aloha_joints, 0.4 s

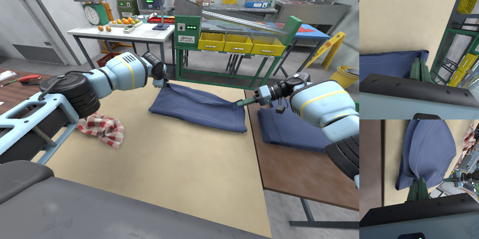R joints 107 20 -69 28 -60 83 152, 695 -175 47, 0 77 -64, -48 56 68, 4. L joints 114 21 -91 47 70 -53 -59, 800 243 34, 57 0 -82, 82 -2 57, 3. Torso joints 349. Base. Camera 209 17 445, 63 14 -76, 22 -98 0
[1.995, 0.375, -1.583, 0.815, 1.213, -0.919, -1.024, 0.02, 1.870, 0.352, -1.204, 0.490, -1.040, 1.444, 2.655, 0.03, 0.349, 0.000, 0.000, 0.000]

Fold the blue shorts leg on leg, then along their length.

[1.995, 0.375, -1.583, 0.815, 1.214, -0.919, -1.024, 0.40, 1.869, 0.353, -1.204, 0.491, -1.040, 1.444, 2.655, 0.05, 0.349, 0.000, 0.000, -0.001]
